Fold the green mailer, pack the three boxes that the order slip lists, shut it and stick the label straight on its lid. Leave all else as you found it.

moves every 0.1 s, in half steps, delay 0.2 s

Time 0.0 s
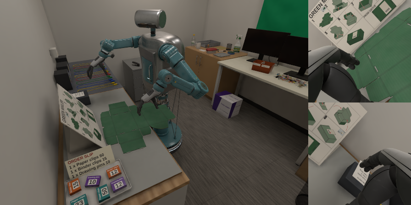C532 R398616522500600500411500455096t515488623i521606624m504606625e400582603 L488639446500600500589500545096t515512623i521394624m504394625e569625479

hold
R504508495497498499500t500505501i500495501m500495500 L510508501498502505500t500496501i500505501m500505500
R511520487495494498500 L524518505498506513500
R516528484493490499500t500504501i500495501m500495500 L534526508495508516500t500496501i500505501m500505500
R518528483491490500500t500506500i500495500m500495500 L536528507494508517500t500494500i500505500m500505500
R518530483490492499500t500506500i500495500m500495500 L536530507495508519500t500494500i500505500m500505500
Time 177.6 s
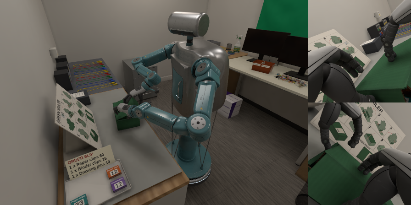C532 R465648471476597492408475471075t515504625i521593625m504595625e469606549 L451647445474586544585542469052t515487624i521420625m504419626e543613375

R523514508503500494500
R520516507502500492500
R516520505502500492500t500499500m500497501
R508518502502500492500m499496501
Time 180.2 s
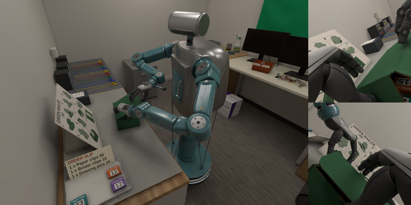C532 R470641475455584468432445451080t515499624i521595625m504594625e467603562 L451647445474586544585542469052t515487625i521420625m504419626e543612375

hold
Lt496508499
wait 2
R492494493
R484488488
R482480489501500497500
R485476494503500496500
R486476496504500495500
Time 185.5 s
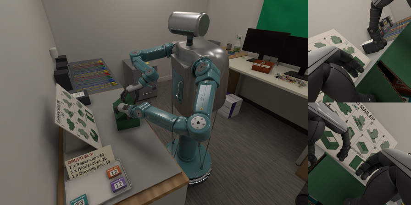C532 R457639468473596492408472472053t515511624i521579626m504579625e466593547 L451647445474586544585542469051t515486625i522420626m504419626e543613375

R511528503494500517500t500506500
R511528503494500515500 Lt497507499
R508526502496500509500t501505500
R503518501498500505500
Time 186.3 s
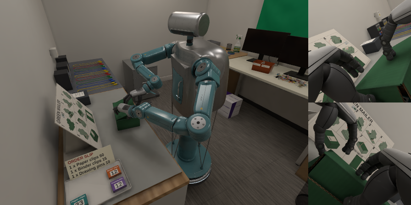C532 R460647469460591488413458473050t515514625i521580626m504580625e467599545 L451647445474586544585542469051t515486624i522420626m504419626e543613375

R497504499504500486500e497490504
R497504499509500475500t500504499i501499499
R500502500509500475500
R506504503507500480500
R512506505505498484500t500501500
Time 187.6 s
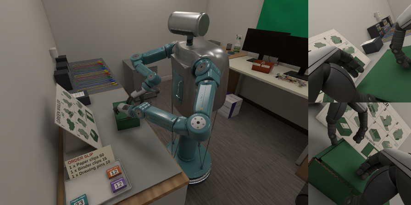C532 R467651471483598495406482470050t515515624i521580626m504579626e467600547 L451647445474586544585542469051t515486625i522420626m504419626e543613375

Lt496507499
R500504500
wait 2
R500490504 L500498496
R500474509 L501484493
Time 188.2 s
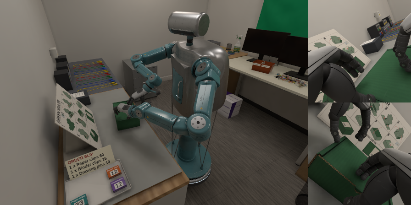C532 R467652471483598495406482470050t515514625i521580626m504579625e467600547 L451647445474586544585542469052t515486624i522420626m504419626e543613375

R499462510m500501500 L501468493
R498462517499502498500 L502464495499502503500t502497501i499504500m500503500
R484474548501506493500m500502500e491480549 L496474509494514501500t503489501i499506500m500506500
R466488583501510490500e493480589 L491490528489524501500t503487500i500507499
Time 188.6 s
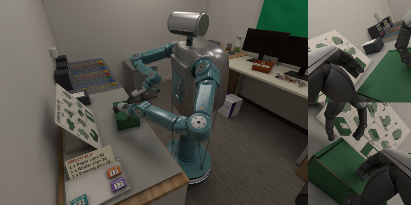C532 R467647473483598494406482470049t515514625i521580626m504578625e466597550 L451643444474586544585542469058t512493624i522420626m504420626e543610373

R457494602499514487500e501484612 L486496540488530502500m500505500
R457494607499514487500e510484616 L488496539488532502500t501494499i500507499m500505499
R458494604501514486500e519482615 L488498536488532502500t501500500i500501500m500502500
R457494602501514486500e528480611 L487498537488532502500t500497500i500502500m500502500
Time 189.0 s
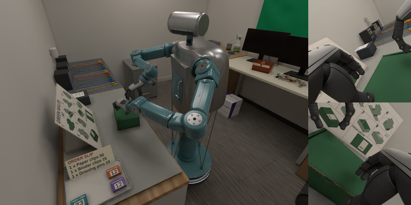C532 R461644491491599495403490478050t515514625i521580626m504579625e466593571 L449640450480589541578540451038t515480624i521428625m504426626e534608376

R458492604501514486500e537478607 L486496540488532502500t500500501i500498500m500499500
R458494604501512486500e545480601 L488498539488532502500
R458494604500512488500e550480593 L488498539488532502500t500501500
R458494604500514488500e553480582 L488498539488530502500
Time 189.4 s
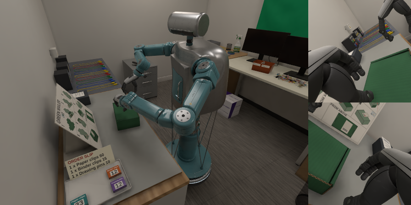C532 R452642513501600496401500487050t515514625i521580626m504579625e474589594 L447640458488592537563536431035t515478625i521429625m504428625e524608382

R458494604501514486500e555482573 L488498539485530502500
R458494604501514486500e553482562 L488496539486532503500
R458494604499514487500 L488498539488532502500
R456494605500514488500 L488498539488530502500
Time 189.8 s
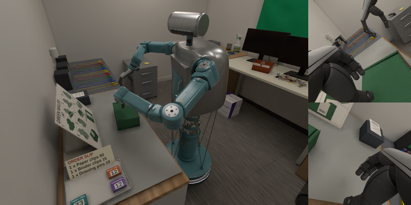C532 R444641536510599496401510497050t515514625i521580626m504579625e486585611 L445639466494595529544529415036t515479624i521428625m504427625e513607391

R458494604502514487500 L488498539488530502500
R458494604501512486500 L488496539488532502500
R458494604501512486500 L488496539488532502500
R458494604500514488500 L489498541486530503500
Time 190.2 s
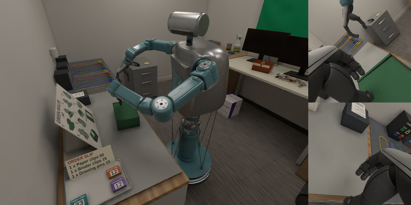C532 R435639558520598494402520507050t515514625i521580626m504579625e495583619 L442639474498598522522521405036t515479624i521428625m504427625e503604402

R458496604500514488500 L490498540486530503500
R458496604501514486500 L489498538488530502500
R458494604501512486500e493490495 L488498539487532501500
R458494604502512487500 L489498541485532502500
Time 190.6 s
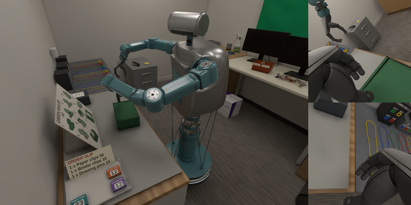C532 R426638580529595491406530516050t515514625i521580626m504579625e497583620 L440638482500599512499512401036t515479624i521428625m504427625e495599416

R458494604500514488500 L489496541486530503500e477458589
R461496598500514488500 L491498537489528504500e483458588
R475496562 L494498522494518501500e490472560
R491500521503502498500 L498500508
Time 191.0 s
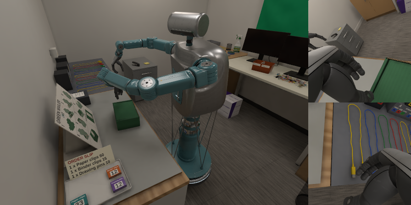C532 R418637602537592488412539525050t515514625i521580626m504579625e492581616 L437638490500600502476502403036t515479624i521428625m504427625e489591435

hold
hold
hold
R499500503
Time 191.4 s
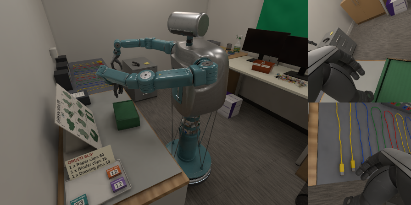C532 R416636607539591488413541527050t515514625i521580626m504579625e490581615 L437638492501600500471500404036t515479624i521428625m504427625e489590438

B500499502
B500495510
B501488522
B502481533
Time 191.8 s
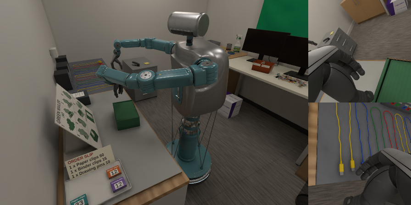C532 R415636607539591488413541527050t515514625i521580626m504579625e489581615 L437638492500600500472500404036t515479624i521428625m504427625e490590438

B503475543
B503470552
B504466560
B505463567
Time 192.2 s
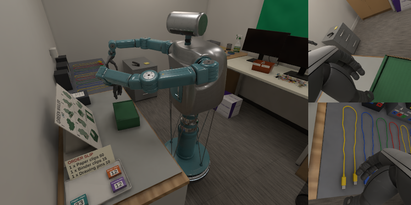C532 R401636598540591493410541517050t515514625i521580626m504579625e471581614 L436638486500600500483500402036t515479624i521428625m504427625e495590438

B505461572
B505459574
B506458575
B506458575
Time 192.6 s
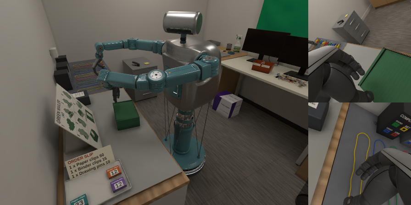C532 R379636576541591502409541497050t515514625i521580626m504579625e443581606 L436638474500600501504501400036t515479624i521428625m504427625e504590440

B506459573
B505461570
R502500499 B504464564
B504468557
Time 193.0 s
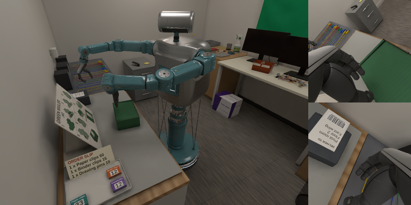C532 R359636547539591511412541477050t515514625i521580626m504579625e416581592 L439638461500600501527501404036t515479624i521428625m504427625e513590444

B503473548
B502478539
B502484529
B501490518
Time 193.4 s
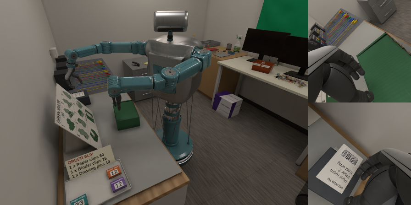C532 R350637524537591518417541462050t515514625i521580626m504579625e399581579 L443638453500600501543501410036t515479624i521428625m504427625e519590448

hold
hold
hold
hold
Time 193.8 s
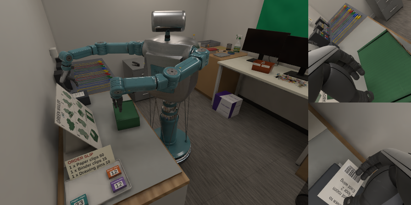C532 R348637518536591519419541458050t515514625i521580626m504579625e396581576 L445638451500600501547500412036t515479624i521428625m504427625e520590449

hold
R482514492
R466526485
R460532479
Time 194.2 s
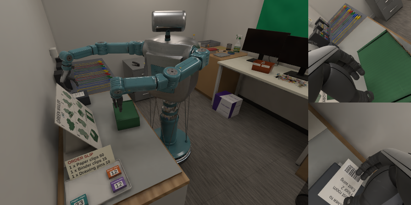C532 R348637518536591519419541458050t515514625i521580626m504579625e396581574 L445638451500600501547500412036t515479624i521428625m504427625e520590449

R464534481
R474536487
R487538493
R495538498
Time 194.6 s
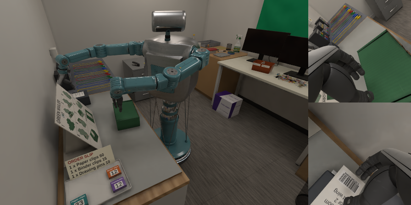C532 R340644514536591519419541458050t515514625i521580626m504579625e396585562 L445638451500600501547500412036t515479624i521428625m504427625e520590449

R501534502
R507522505
R514508508
R511502508
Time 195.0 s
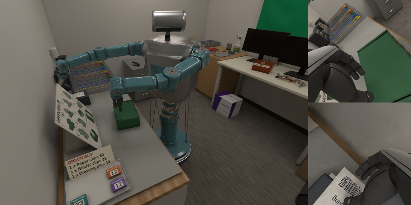C532 R340651513536591519419541458050t515514625i521580626m504579625e397588561 L445638451500600501547500412036t515479624i521428625m504427625e520590449

hold
hold
hold
R505500502
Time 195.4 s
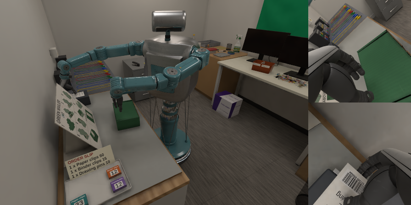C532 R341652515536591519419541458050t515514625i521580626m504579625e396588564 L445638451500600501547500412036t515479624i521428625m504427625e520590449

R508498502t500503500i500497500m500498500
R506496503t500504499
R504492503t500502500m500498500
R503490501t500502500i500498500
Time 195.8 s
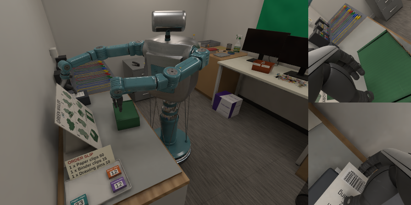C532 R343651515536591519419541458046t515516625i521578626m504578625e396587566 L445638451500600501547500412036t515479624i521428625m504427625e520590449

R500488500t500506499i500495499m500497499
R497488499t500504500i500494500m500495500
R497490499t500504500i500495500m500495500
R499492498t500503500i500496500m500496500
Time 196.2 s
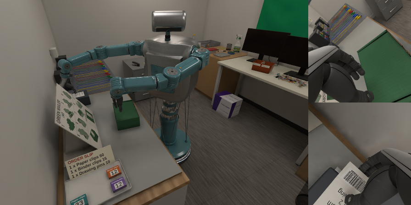C532 R343649515536591519419541458038t515521624i521573625m504574625e396586567 L445638451500600501547500412036t515479624i521428625m504427625e520590449

R499492498t500504500i500494500m500495500
R499492498t500504500m500495500
R497494499t500504500i500495500m500495500
R497496499t500504500i500496500m500495500
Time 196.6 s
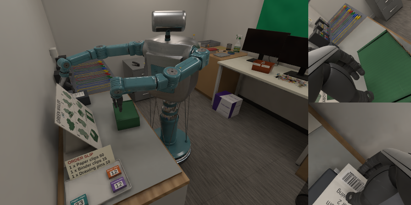C532 R342647515536591519419541458027t516525624i521567626m504568625e396586567 L445638451500600501547500412036t515479624i521428625m504427625e520590449

Rt500504500i500495500m500495500
R499496498t500504500m500495500
Rt499504500i500495500m500495500
Rt499504500i500494500m500495500
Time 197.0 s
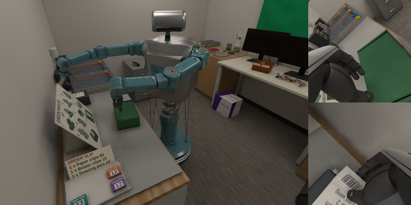C532 R342646515536591519419541458017t516530624i521561626m504562625e396586566 L445638451500600501547500412036t515479624i521428625m504427625e520590449

R497500499t500504500i500494500m500495500
Rt500505500i500494500m500495500
Rt500505500i500494500m500495500
Rt500505500m500495500
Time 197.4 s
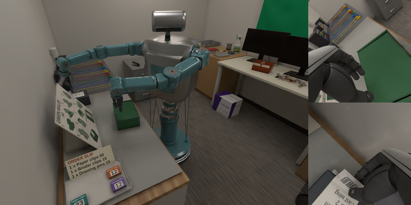C532 R342646514536591519419541458006t515534624i521555626m504556625e396586565 L445638451500600501547500412036t515479624i521428625m504427625e520590449

Rt500505500m500496500
Rt500505500
R501500502t500505498i500493498m500499499
Rt501510496i499489496m500497498
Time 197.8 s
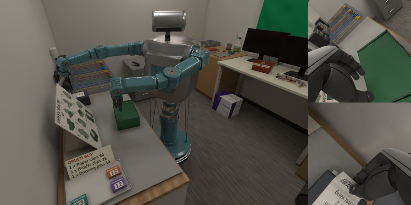C532 R342646514536591519419541458000t515538625i521552626m504552626e396586565 L445638451500600501547500412036t515479624i521428625m504427625e520590449

Rt502515494i499487495m500495497
hold
Rt502516494m500495498
hold
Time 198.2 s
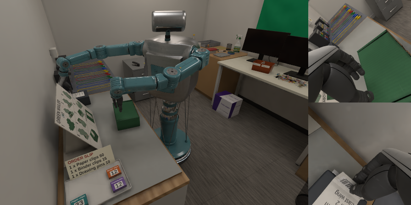C532 R342646515536591519419541458000t516539624i522549625m504550625e396586566 L445638451500600501547500412036t515479624i521428625m504427625e520590449

Rt501516494
hold
R500498500
hold
